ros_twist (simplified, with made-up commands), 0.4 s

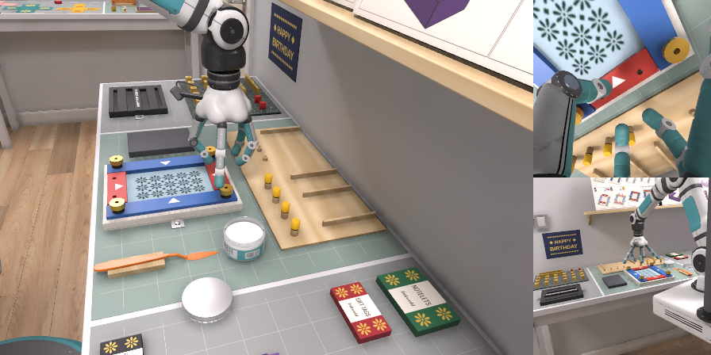R 576 -75 64, 1 -1 -100, 96 -29 1, 48, tips 0 -32 147, 111 -36 131, 19 26 147, -19 26 147, -106 -35 135. Base. Camera 230 -668 462, 51 66 -55, 81 -58 6

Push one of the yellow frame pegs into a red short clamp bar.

twist: {linear: {x: 0.015, y: -0.028, z: 0.041}, angular: {x: 0.02, y: 0.01, z: 0.00}}
gripper: {position: 0.048}
thumb: {thumb_x: 0.000, thumb_y: 0.000, thumb_z: 0.000}
index: {index_x: 0.001, index_y: -0.002, index_z: -0.003}
middle: {middle_x: 0.000, middle_y: 0.000, middle_z: 0.000}
ring: {ring_x: 0.000, ring_y: 0.000, ring_z: 0.000}
little: {little_x: 0.000, little_y: 0.000, little_z: 0.000}
cmd_vel: {linear: {x: 0.000, y: 0.000}, angular: {z: 0.000}}
